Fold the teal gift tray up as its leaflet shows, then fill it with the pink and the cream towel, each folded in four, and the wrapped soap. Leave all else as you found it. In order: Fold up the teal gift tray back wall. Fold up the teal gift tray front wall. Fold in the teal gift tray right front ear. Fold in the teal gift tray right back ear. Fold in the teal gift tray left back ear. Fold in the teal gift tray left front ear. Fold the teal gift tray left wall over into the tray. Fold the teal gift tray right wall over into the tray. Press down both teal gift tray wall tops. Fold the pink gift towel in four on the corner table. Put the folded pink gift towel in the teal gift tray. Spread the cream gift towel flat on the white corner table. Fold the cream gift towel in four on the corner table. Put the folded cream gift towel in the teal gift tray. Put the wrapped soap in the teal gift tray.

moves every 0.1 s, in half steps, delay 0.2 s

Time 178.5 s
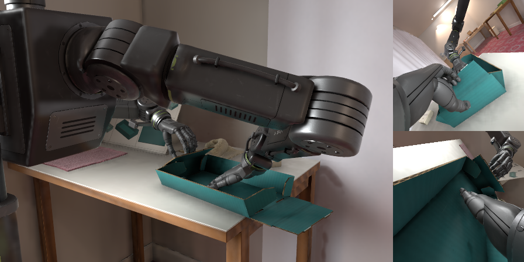C512 R523591459504599510432495574025t546587562i522621581m504629585r485622582l467603571e546523370 L488569495530590470437543564046t512490604i518430605m503431605r489430602l477429592e389532515

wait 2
L498506501499500498500i500503500
L498510501497500497500t500501500i500502500
L495514504493500494500
L495516504492500492500m500499500
Rm503477518 L493518505492500492500i500503500
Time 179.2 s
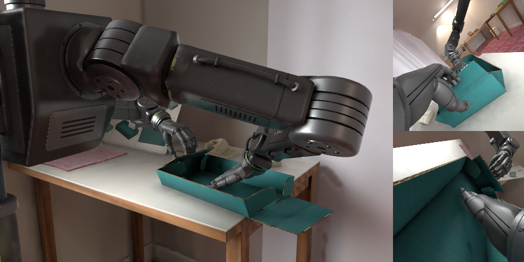C512 R523591459504599510432495574025t546587562i522621581m504629585r485622582l467603571e546523370 L488569495531590469437544564047t512490604i518430605m503431605r489430602l477429592e389532514

L493518505492500492500i500504500
L493518505492500492500
L495516504m500502500
L497512503497500497500m500503500
L498510501m500504500
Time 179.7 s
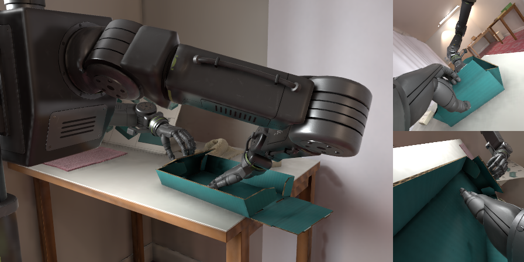C512 R523591459504599510432495574025t546587562i522621581m504629585r485622582l467603571e546523370 L487572495537585463440552561049t512491604i518430605m503428605r489430602l477429592e388537512

Lm500505500
Rm502477518
hold
Lm500505501
L500508500
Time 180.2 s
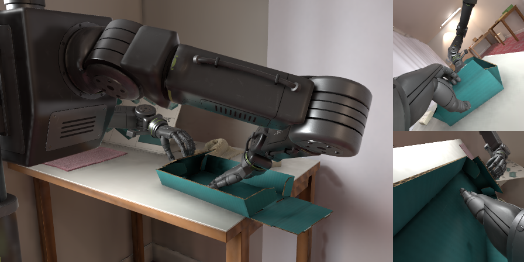C512 R523591459504599510432495574025t546587562i522621581m504629585r485622582l467603571e546523370 L487572496538584462441554560048t512491604i518430605m503429605r489430602l477429592e387538512

L501510497m500505500
L501514497i499500500m500506500
L501516497i500499500
L500518500503500503500i500498500
L498518501504500505500m500507500
